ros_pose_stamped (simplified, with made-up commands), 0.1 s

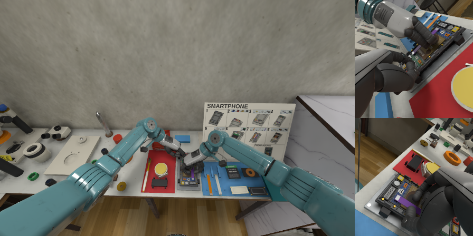R 402 -57 20, -24 -3 -97, -1 100 -3, 6, tips 18 32 107, 18 61 107, 7 44 74. L 490 35 30, 0 -3 -100, 5 100 -3, 0, tips 33 -78 95, 29 -110 121, 5 -40 64. Base. Camera 129 3 646, 72 2 -70, 3 -100 0
right_pose: {position: {x: 0.4021, y: -0.0571, z: 0.0201}, orientation: {x: 0.005, y: -0.993, z: 0.013, w: 0.120}}
right_gripper: {position: 0.0056}
right_thumb: {thumb_x: 0.0176, thumb_y: 0.0318, thumb_z: 0.1066}
right_index: {index_x: 0.0180, index_y: 0.0612, index_z: 0.1074}
right_middle: {middle_x: 0.0067, middle_y: 0.0435, middle_z: 0.0738}
left_pose: {position: {x: 0.4905, y: 0.0346, z: 0.0303}, orientation: {x: -0.025, y: -1.000, z: 0.016, w: 0.002}}
left_gripper: {position: 0.0000}
left_thumb: {thumb_x: 0.0329, thumb_y: -0.0783, thumb_z: 0.0945}
left_index: {index_x: 0.0286, index_y: -0.1098, index_z: 0.1215}
left_middle: {middle_x: 0.0052, middle_y: -0.0404, middle_z: 0.0641}
base: {forward: 0.0000, left: 0.0000, turn_left: 0.000}

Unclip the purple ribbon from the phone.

right_pose: {position: {x: 0.4019, y: -0.0507, z: 0.0180}, orientation: {x: 0.006, y: -0.993, z: 0.013, w: 0.120}}
right_gripper: {position: 0.0051}
right_thumb: {thumb_x: 0.0176, thumb_y: 0.0326, thumb_z: 0.1067}
right_index: {index_x: 0.0173, index_y: 0.0616, index_z: 0.1077}
right_middle: {middle_x: 0.0067, middle_y: 0.0436, middle_z: 0.0740}
left_pose: {position: {x: 0.4897, y: 0.0354, z: 0.0230}, orientation: {x: -0.024, y: -1.000, z: 0.000, w: 0.000}}
left_thumb: {thumb_x: 0.0332, thumb_y: -0.0787, thumb_z: 0.0945}
left_index: {index_x: 0.0268, index_y: -0.1063, index_z: 0.1230}
left_middle: {middle_x: 0.0052, middle_y: -0.0404, middle_z: 0.0640}
base: {forward: -0.0001, left: 0.0000, turn_left: 0.000}
